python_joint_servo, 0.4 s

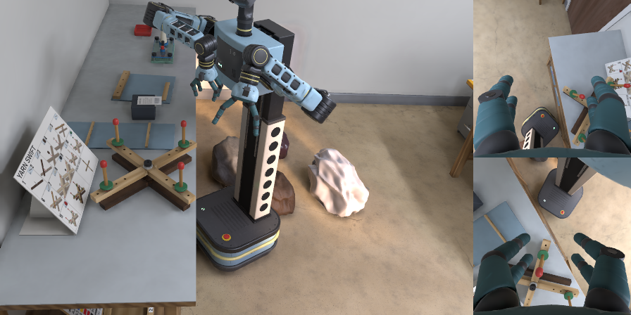R joints 112 6 -89 113 -62 87 163, 248 49 291, -10 -7 -99, -53 85 0, 64, tips 19 -40 131, 19 40 131, -19 39 131, -19 -40 131. L joints 140 91 -99 114 -97 110 -23, 402 472 435, 42 24 -88, 73 -67 16, 112, tips 19 66 131, 19 -66 131, -19 -66 131, -19 66 131. Torso joints 756. Base. Camera 1086 1384 1196, -48 -63 -61, -83 56 7
right.servo_j([1.957, 0.110, -1.553, 1.970, -1.077, 1.513, 2.847])
right.gripper.move(0.064)
right.move_thumb(0.019, -0.040, 0.131)
right.move_index(0.019, 0.040, 0.131)
right.move_middle(-0.019, 0.039, 0.131)
right.move_ring(-0.019, -0.040, 0.131)
left.servo_j([2.444, 1.587, -1.729, 1.995, -1.700, 1.912, -0.403])
left.gripper.move(0.112)
left.move_thumb(0.019, 0.066, 0.131)
left.move_index(0.019, -0.066, 0.131)
left.move_middle(-0.019, -0.066, 0.131)
left.move_ring(-0.019, 0.066, 0.131)
torso.move(0.756)
base.move(0.000, 0.000, 0.000)

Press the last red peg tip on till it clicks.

finish()
